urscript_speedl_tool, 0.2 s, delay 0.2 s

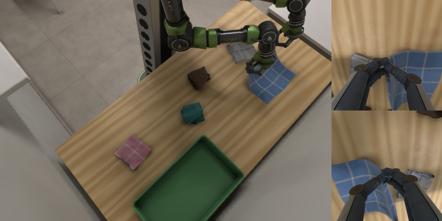R 431 883 525, -9 99 11, -64 -14 76, 0, tips 0 -8 145, 12 2 147, -12 3 148. L 582 871 675, -9 99 11, 59 14 -79, 0, tips 0 3 144, 12 -3 146, -12 -1 146. Base. Camera 1750, 1 94 33, 100 -1 0

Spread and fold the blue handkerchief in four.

speedl(in_tool([0.017, 0.047, 0.009, 0.00, 0.00, 0.00]), a=5) # right
rq_move(254) # right
set_thumb([0.000, 0.000, 0.000]) # right
set_index([0.000, 0.000, 0.000]) # right
set_middle([0.000, 0.000, 0.000]) # right
speedl(in_tool([-0.013, -0.044, 0.006, 0.00, 0.00, 0.00]), a=5) # left
rq_move(254) # left
set_thumb([0.000, 0.000, 0.000]) # left
set_index([0.000, 0.000, 0.000]) # left
set_middle([0.000, 0.000, 0.000]) # left
set_base([0.000, 0.000, 0.00])
